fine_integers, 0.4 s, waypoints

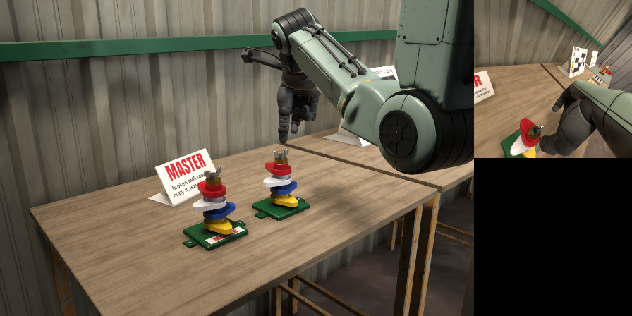R 512 -90 200, 11 7 -99, 62 -78 2, 39, tips 19 16 149, 19 96 150, 8 53 89, -13 48 80. Base. Camera -238 414 427, 86 -42 -31, -44 -90 -3
51232,-8996,20023,-29367,-10226,-1922,3910,1916,1625,14865,1929,9614,14984,797,5277,8940,-1350,4817,7971,0,0,0

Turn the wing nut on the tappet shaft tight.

50490,-11470,20969,-26579,-13450,-4516,3938,1911,1642,14867,1923,9672,15005,797,5283,8900,-1348,4817,7982,8,0,-1
